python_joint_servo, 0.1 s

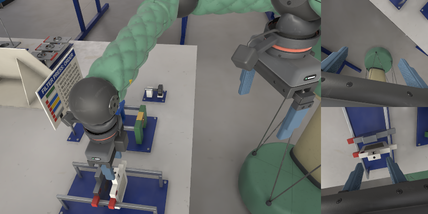R joints 96 7 -97 63 -82 87 -100, 931 126 188, 0 0 -100, -41 -91 0, 50. L joints 114 54 -93 118 110 -98 65, 641 225 379, 0 0 -100, 0 -100 0, 110. Torso joints 580. Camera 899 466 674, -19 -70 -68, -96 29 -3
right.servo_j([1.677, 0.119, -1.688, 1.103, -1.434, 1.517, -1.741])
right.gripper.move(0.050)
left.servo_j([1.992, 0.934, -1.616, 2.058, 1.921, -1.711, 1.143])
left.gripper.move(0.110)
torso.move(0.580)

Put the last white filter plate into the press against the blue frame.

right.servo_j([1.671, 0.117, -1.690, 1.102, -1.438, 1.511, -1.741])
